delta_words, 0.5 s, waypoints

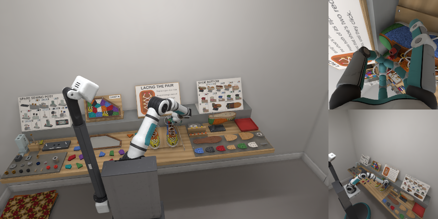R 16 1034 1518, -44 62 65, -68 24 -69, 1, tips 0 -8 134, 89 -29 145, 6 6 133, -7 7 133, -89 -29 145. Base. Camera 1203, -3 53 85, 100 5 0

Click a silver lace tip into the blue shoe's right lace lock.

R right 2 down 10 away 1 tipnear 1 cw 3 tipright 1 close 1t500513487i500500500m492491490r509490490l500500500 B500500500
